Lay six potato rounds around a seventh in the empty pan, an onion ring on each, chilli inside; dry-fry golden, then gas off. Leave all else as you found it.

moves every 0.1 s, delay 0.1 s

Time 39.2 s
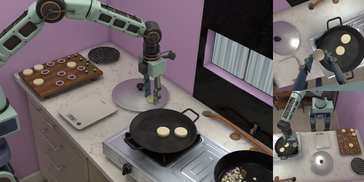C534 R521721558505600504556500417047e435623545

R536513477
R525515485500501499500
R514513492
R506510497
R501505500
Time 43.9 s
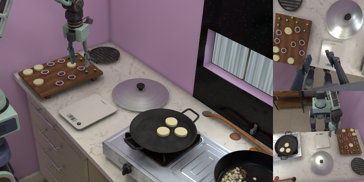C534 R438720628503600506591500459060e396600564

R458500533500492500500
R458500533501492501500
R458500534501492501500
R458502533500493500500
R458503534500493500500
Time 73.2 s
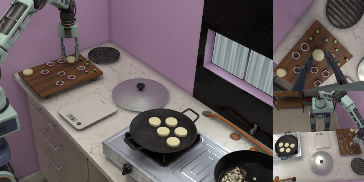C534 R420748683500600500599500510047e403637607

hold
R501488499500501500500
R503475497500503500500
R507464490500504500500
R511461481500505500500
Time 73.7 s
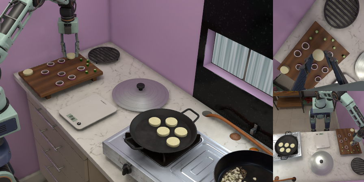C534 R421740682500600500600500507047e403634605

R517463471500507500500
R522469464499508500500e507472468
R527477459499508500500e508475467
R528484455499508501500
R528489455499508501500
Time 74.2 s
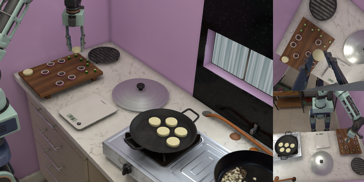C534 R433723663500600500600500493047e404618589

R529493454500509500500
R529497453500509500500
R529498454499509500500
R530499453499510500500
R529500454499510500500
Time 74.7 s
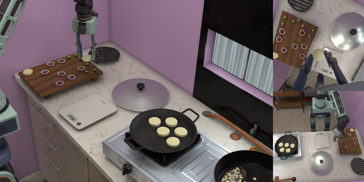C534 R448720637500600501597500476047e406609574

R529500453499510500500
R529500454500510500500
R529500453500510500500
R529500453499510500500
R530500454499510500500
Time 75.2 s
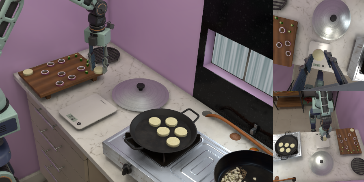C534 R464720611500600501591501458047e408605562

R530500453499510500500
R529500454500510500500
R529500453500510500500
R529500453499510500500
R529500454499510499500
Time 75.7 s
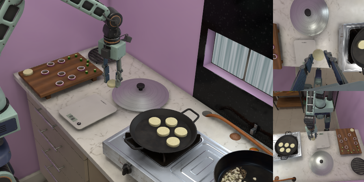C534 R480720585499600501581501441047e412605553

R529500453500510499500
R530500452500510500500
R530500454500509500500
R529501454499509500500
R529500453499508499500
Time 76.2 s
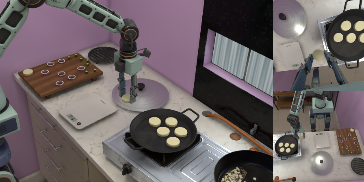C534 R497720559499600501569501427047e419609545

R529500454500508499500
R529500454500508500500
R529501453500507500500
R529504454500506499500
R528508455499506499500
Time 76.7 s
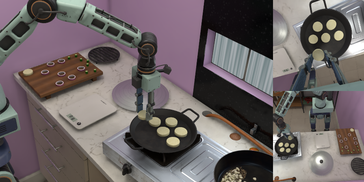C534 R512721533499600501557501418047e430617536

R522513465499504499500
R515517476
R508514488
R504510495
R501505499
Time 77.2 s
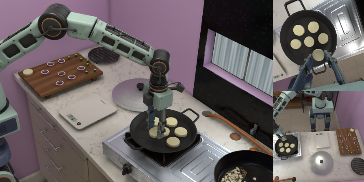C534 R521728518500600500554500416047e439628529

R500501500500500500500
hold
hold
hold
R499509501
R498518500
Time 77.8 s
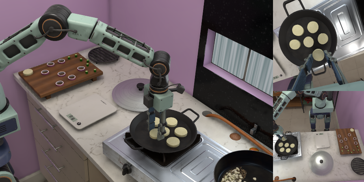C534 R521729518500600500554500416047e439629529

R499521500
R500518500
R500512500
R499507500500501500507
R499503500
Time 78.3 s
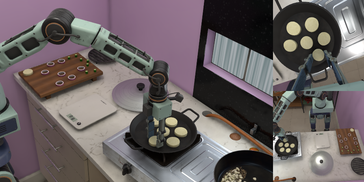C534 R521738518500600500553500415047e441632529

R500501500
hold
hold
hold
R500491500
R498480502
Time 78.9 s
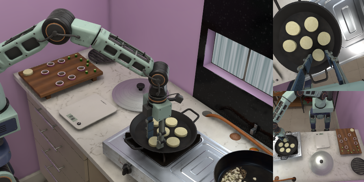C534 R521738518500600500553500415054e442632529

R491471508
R483468516500499500506
R474471526500497500500
R465479533500496500500
R461487537500495501500
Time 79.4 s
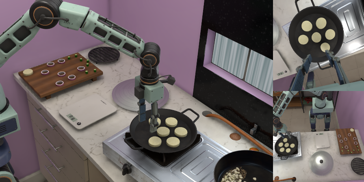C534 R512724527501600500555500417060e433620532

R461493537500494501500
R461497537500494501500
R459498538500494501500
R459499539500493501500
R460500538500493501500
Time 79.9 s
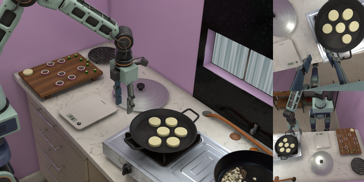C534 R490720548501600500564499423060e416606540

R460500538500493501500
R459500539500493501500
R459500538500493501500
R460500538501492501500
R460500538501492501500
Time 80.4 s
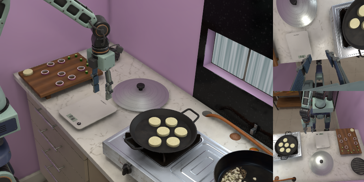C534 R467720570500600500574499433060e402599546

R461500538500492500500
R460500538500492500500
R459500538500492501500
R460500538500492501500
R461500538501492501500
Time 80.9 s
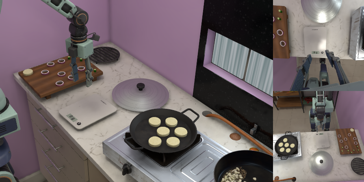C534 R445720591501600499584499445060e391595550

R461500537501492501500
R461500537500492501500
R460500538500492501500
R460500538501493500500
R460500538501493500500
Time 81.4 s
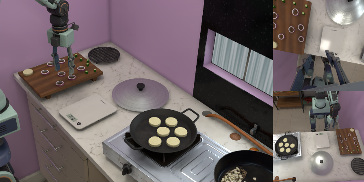C534 R423720613500600499591499459060e386595555

R460500538501492501500
R461500538500492501500
R460500538500493501500
R460501538501493500500
R460503538501493500500
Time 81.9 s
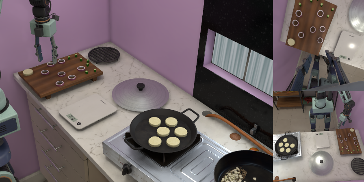C534 R401720634500600499596499472060e385597564

R461506537501493501500e504512527
R461510537501494501500
R463516536501495500500
R463522535501494500500
R468531530501494501500
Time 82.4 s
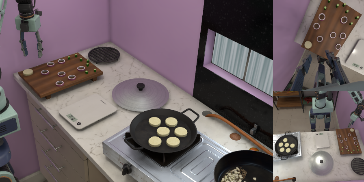C534 R379726654501600499599499484060e386605581

R475537525501496501500
R484537516501498500500
R492532508501499500500
R498522503
R500512501
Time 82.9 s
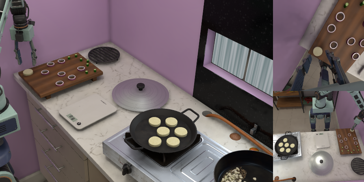C534 R369745664500600499599500489060e383617598

R500506499
hold
hold
hold
hold
R499508500
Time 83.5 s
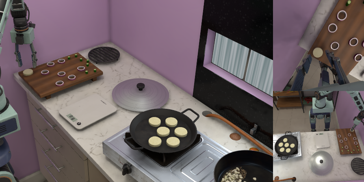C534 R369747664500600500599500489060e383619600

R498516500
R498518500
R499516500
R500511500
R500507500
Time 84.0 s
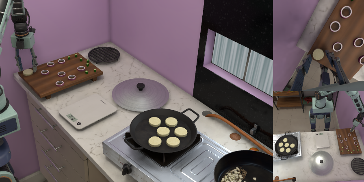C534 R369754664500600500599500490060e383622603

hold
hold
R500500500500500500487
hold
hold
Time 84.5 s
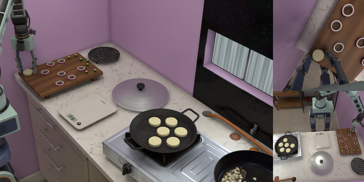C534 R369756664500600500599500490059e383623604

hold
hold
hold
R500491500
R500482500
R500479499
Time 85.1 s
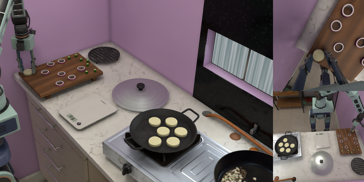C534 R369755664500600500599500490048e383622603

R500483499
R500491500
hold
hold
R500500500
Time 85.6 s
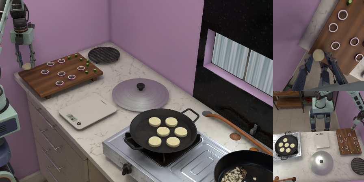C534 R369747664500600500599500489048e383619600

R500498500
R501488499500502500500
R503476497500504500500
R509465492500506500500
R517461485499507500500
R525463477499508500500
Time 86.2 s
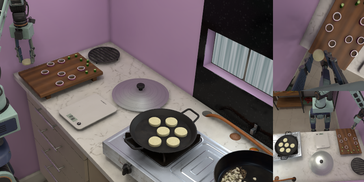C534 R371738662500600500599500484048e383613594

R532469471500510500500
R537477467500511500500
R540484465499511500500
R540490465499511500500
R541493463499512500500
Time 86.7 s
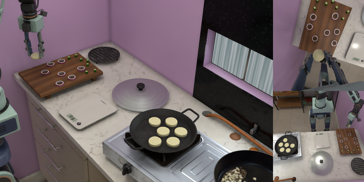C534 R388722646500600501594500466048e385601575

R541497463499512500500
R542499463499513500500
R543500463499513500500
R542500463499513499500
R540500464499513499500
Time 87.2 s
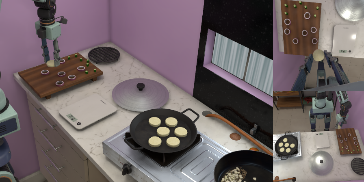C534 R411720626499600500583501444048e385596561

R541500463500514500500
R542500463500514500500
R542500463499514499500
R542500463499513499500
R541500464499513500500
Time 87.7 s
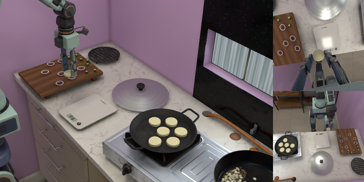C534 R434720605500600500566501425048e388595554

R541500464500514500500
R541500464500514499500
R542500463499513499500
R542500463499513499500
R541500464500513499500e521507492
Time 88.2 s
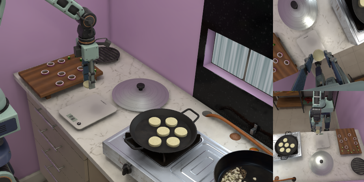C534 R457720584499600500544501410048e396597551

R541500464500512500500
R542500462499512500500
R541500464499512499500
R542500463500512499500
R542500463500511499500
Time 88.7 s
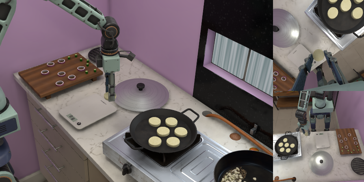C534 R480720564499600500521500402048e408602547

R542500463500510499500
R541501464500509499500
R541504464500509499500
R540508464499508499500
R531513472499505500500
